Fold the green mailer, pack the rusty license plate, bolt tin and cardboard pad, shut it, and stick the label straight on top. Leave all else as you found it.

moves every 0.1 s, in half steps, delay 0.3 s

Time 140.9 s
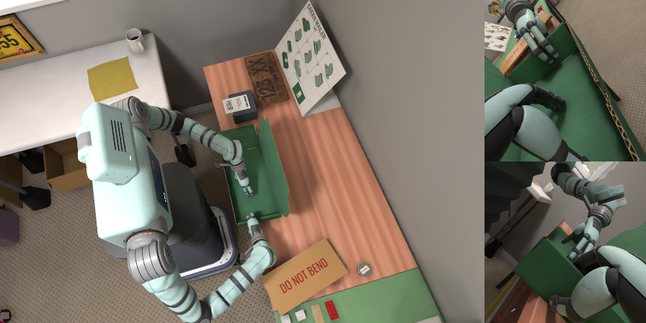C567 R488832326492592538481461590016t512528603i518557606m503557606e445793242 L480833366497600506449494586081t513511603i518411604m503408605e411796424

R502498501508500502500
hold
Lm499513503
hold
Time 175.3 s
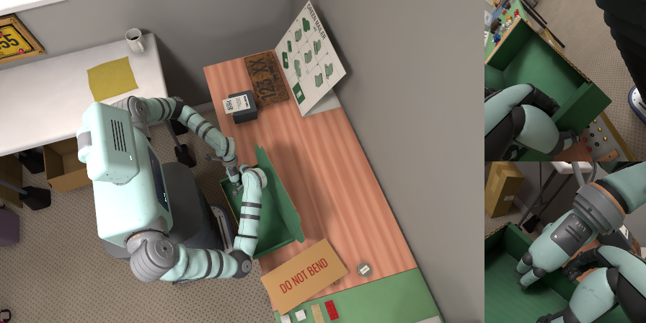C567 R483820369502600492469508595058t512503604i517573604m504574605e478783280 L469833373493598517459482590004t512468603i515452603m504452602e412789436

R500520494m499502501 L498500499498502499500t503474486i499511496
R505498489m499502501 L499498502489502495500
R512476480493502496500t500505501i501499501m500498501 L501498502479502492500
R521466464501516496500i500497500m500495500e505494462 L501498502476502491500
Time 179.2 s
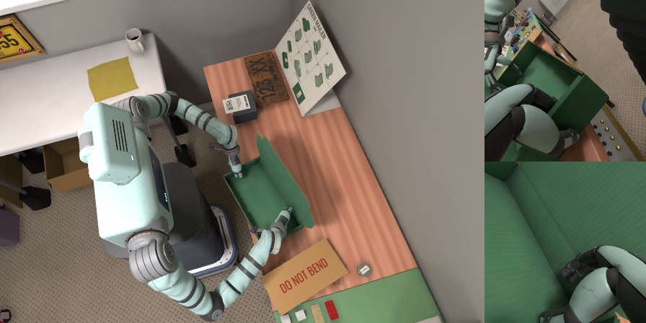C567 R522830331512597519554477581050t513508604i518570605m503571605e455793250 L473833382500600500462500592003t514467603i517451604m504451603e405786443

R517496573500506500500 L530496585502506499500
R514496566500506500500 L530496585502506499500
R512496560501506498500 L529498581500506500500
R511496549501506498500 L527496574500506500500
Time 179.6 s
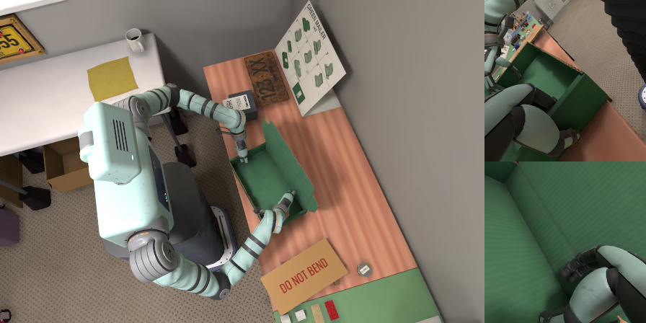C567 R526830349513597519558477578050t513508604i518570605m503571605e460795266 L480833400500600499466501594003t514467603i517451604m504451603e407781448

R508496540e514490537 L523496567502506501500
R505496526500502500500e519488520 L520496555t500477488m500508495
R501494513e515490506 L515496542502504499500
R488484499e502500494 L509498527
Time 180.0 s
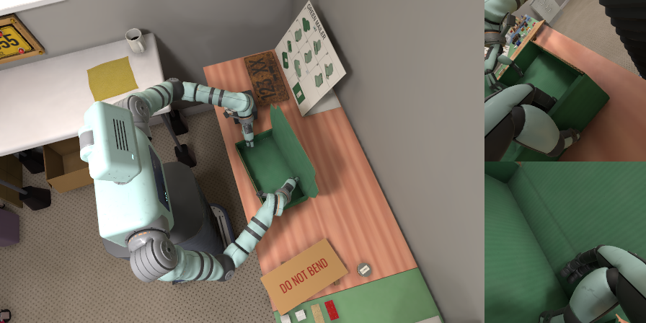C567 R529830362514597518561477576050t513508604i518570605m503571605e463795280 L486833418500600499471501596003t514467603i517451604m504451603e411776450

R474470490e489506487 L506496516t501483492i500511496m500506497
R472456482 L502496507504500501500t500494498i500504499m500502499
R474444474 L500496500506500502500t500501500i500499500m500499500
R476438468 L499494498506500502500t500501500i500499500
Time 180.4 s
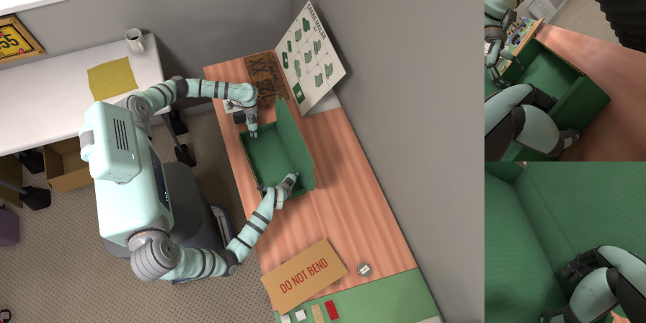C567 R529828366514597518562477575050t513508604i518570605m503571605e465793281 L490833428500600499473501596003t513467603i517451604m504451602e416774451

R478438460t500504500i500498500m500497500 L499494498506500502500t500501500i500498500m500498500
R483454451t500509500i500492500m500492500 L499496496506500502500t500502500i500498500m500498500
R484474446t500512500i500488500m500488500 L499490496506500500500i500497500m500497500
R485488442498500501500t500503500i500498500m500499500 L499464498501500498500t500512500i500491500m500491501
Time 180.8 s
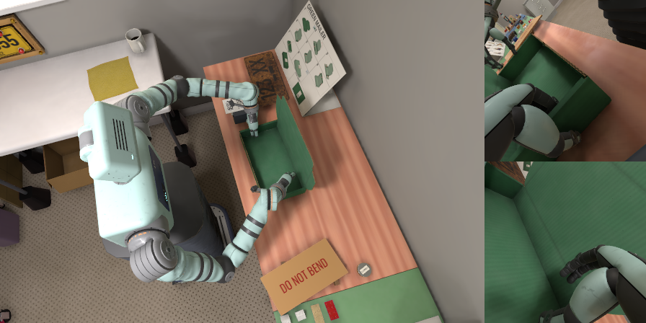C567 R523815360515597518562477575050t513508604i518570605m503571605e462795274 L491833430499600503473497596008t513469603i517449604m504449603e417773451

R487494436497500503500t501513498i500493498m500497499 L498440499494500498500t500516501i500487501m500487502
R488496426497500503500t500502500i500496500m500496500 L498430499492500498500
R487498415497500503500t500503500m500496500 L498434499492500498500
R484498408497500503500m500496501 L498458499494500500500i501498500
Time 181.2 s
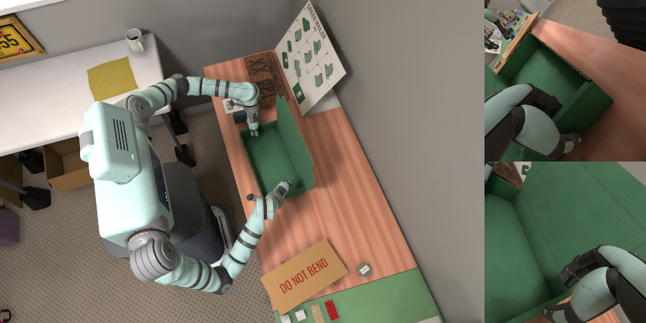C567 R519811348514598517562478575033t513517604i518562606m503563605e460795264 L491828430499600505473495596020t513476603i517443604m504443603e416770453

R483498406497500503500t500508499i500495499m500498500
R485500413497500503500t500500501i500500499
R486498417497500503500t500499500i500501500 L499498498
R486498417495500503500e465474438
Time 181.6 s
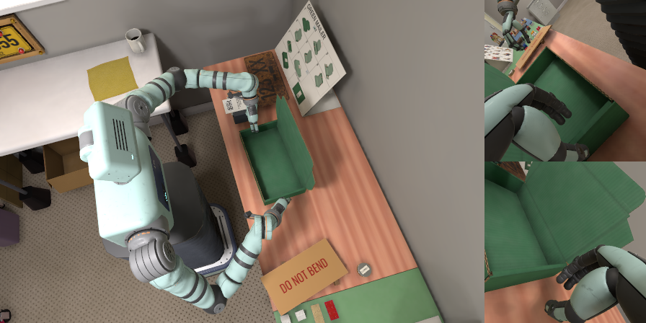C567 R517810332512598515563481576025t513521604i518558606m503559605e456793251 L491817430500600500473500596039t513486604i517435605m504435605e415767456

R485498413t500498500e461472439
R484498408497500503500e460464437
R484498408497500503500
R485496419495500505500
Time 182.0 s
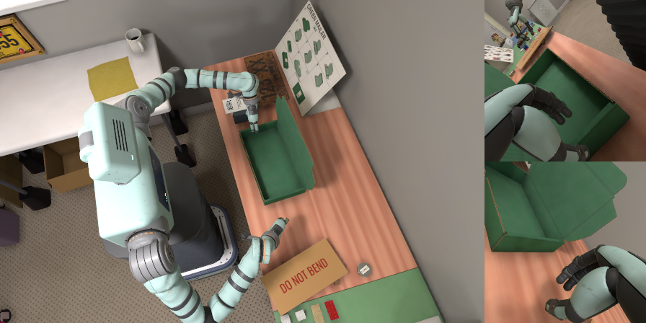C567 R514811313510599513563484576023t513522604i518558605m503558605e448787236 L491817430500600500473500596040t513487604i518434605m504435605e415767456

R486498432492500506500
R489498437489500509500
R492498442487500511500
R494498463490500507500
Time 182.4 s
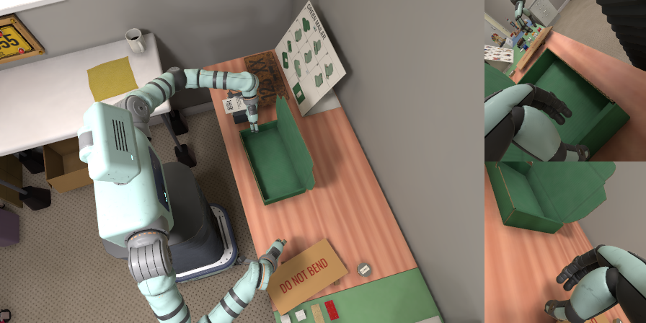C567 R510810292507599509563488576024t513521604i518558605m503558605e438776220 L491817429500600500473500596040t513487604i518434605m504435605e415767456

hold
hold
hold
hold
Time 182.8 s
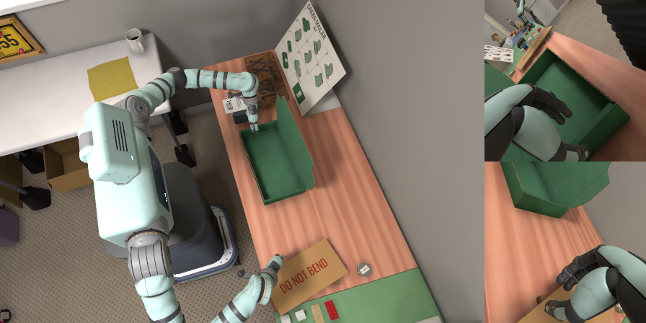C567 R509811281501600502564498577024t513521604i518558605m503558605e438770216 L491817429500600500473500596040t513487604i518434605m504435605e415767456

hold
R498498499
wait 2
R498498501 L494476500501488498500t500497500i500503500m500502500
L487458503501474498500t500494500i500505500m500504500
L474468505498462499500
L460484508498450499500t500495500i500505500m500504500
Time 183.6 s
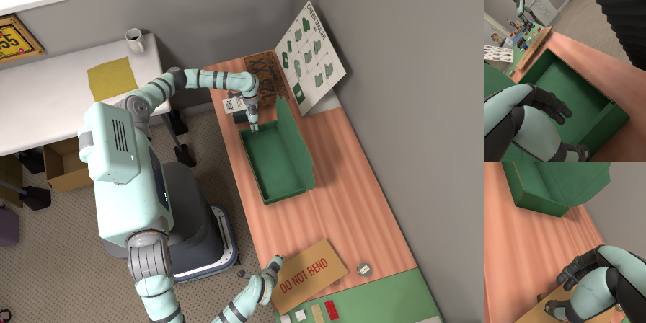C567 R509811282501600502564498577024t513521604i518558605m503558605e438770216 L491817429500600500473500596040t513487604i518434605m504435605e415767456

L440490512499444498500i500504500m500504500
L425492514499444498500i500501500m500500501e391482519
L426492512496446499500t501489498i499507499m500503500
L437492511496446499500t500499500i500501500m500500501
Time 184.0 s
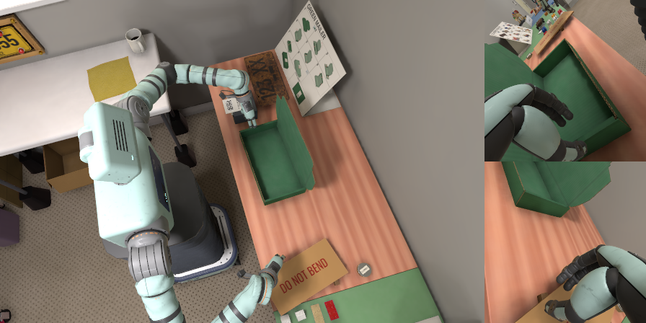C567 R509811282501600502564498577024t513521604i518558605m503558605e438770216 L486811430501600500447501585030t513481604i518440605m504439605e404764461

L454492508498446499500t500492498i500506499m500504499
L470494504499450498500t499504501i500498501m500501500e450494492
L485496502499468498500
L496498501500488500500
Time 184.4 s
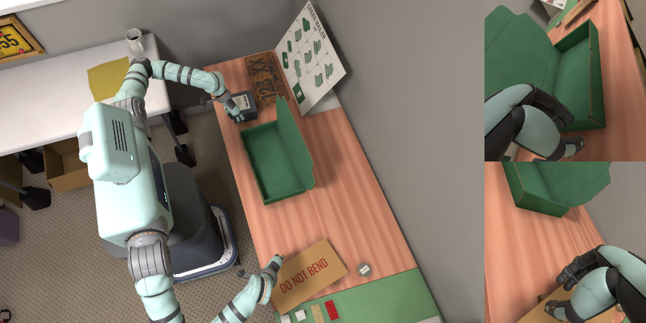C567 R508811282501600502564498577024t513521604i518558605m503558605e438770216 L471810433503600499417503555019t513475604i517445605m504441605e381758464

hold
L500498500
B500501500
B502510500
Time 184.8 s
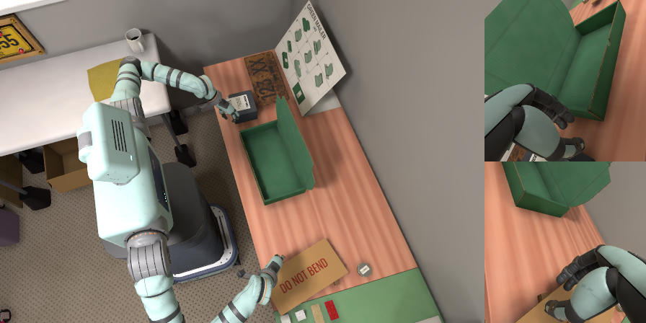C567 R508811282501600502564498577024t513521604i518558605m503558605e438770216 L467809434504600499406504533022t512478604i518443606m504443605e374757463

B505524500
B507534500
B508535500
B506527501
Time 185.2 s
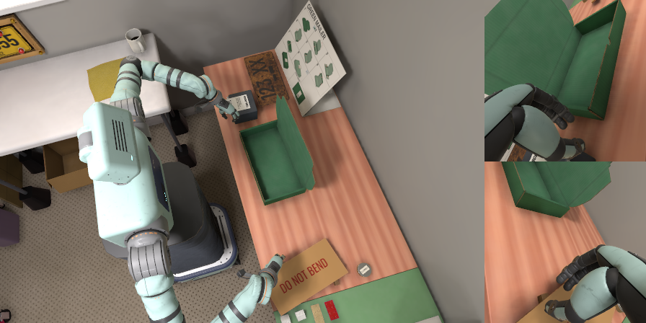C567 R508811282501600502564497577024t513521604i518558605m503558605e438770218 L467809435504600500406504533023t512478604i517443606m504442605e374757465

B503513501
hold
hold
hold
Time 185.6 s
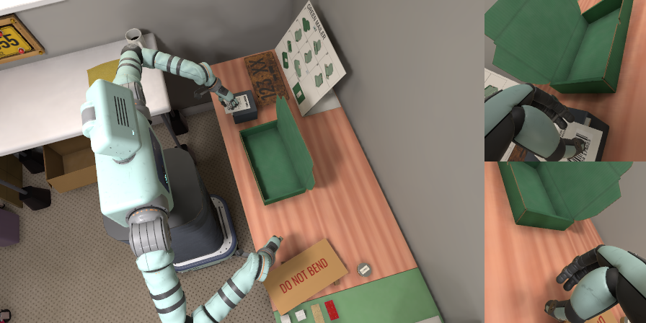C567 R507810301501600501563499577024t513521604i518558605m503558605e437770233 L465811454504600498406504533023t512479605i517443606m504442605e373757480

hold
hold
hold
hold
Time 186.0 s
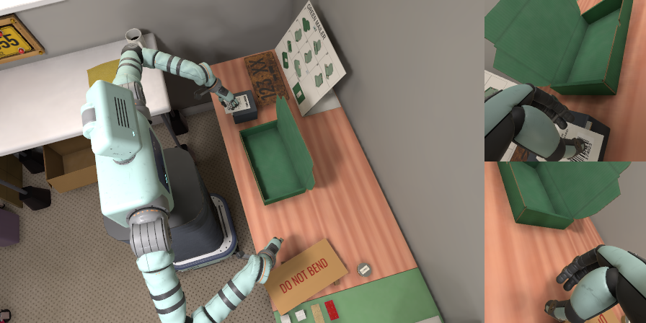C567 R508811296501600503564497577024t513521604i518558605m503558605e437770232 L466808448504600500406504533023t512479605i517443606m504442605e373757479

hold
hold
L502486513496520486500
L508480538491536473500e479486500
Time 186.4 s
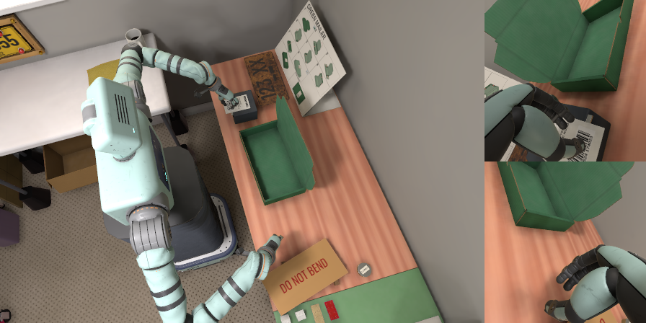C567 R507811299501600501564498577024t513521604i518558605m503558605e437770232 L465810451504600499406504533023t512479605i517443606m504442605e373757479

L514482554492532469500
L515488563492520469500
L522492577491502474500
L529492589491490479500
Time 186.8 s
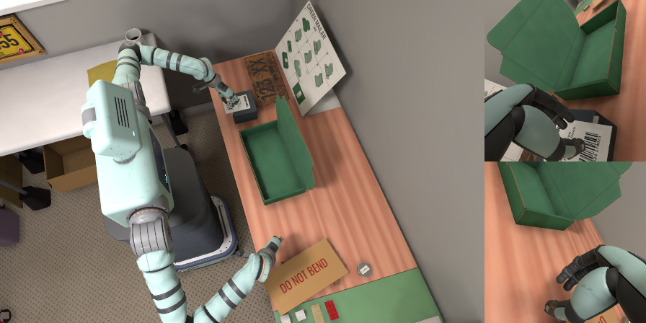C567 R508811298501600502564498577024t513521604i518558605m503558605e437770232 L467807454513599494412514545023t512479605i517443606m504442605e371755479

L532496592493484481500
L530502592493482481500
L528508585493482481500
L523514573493480481500
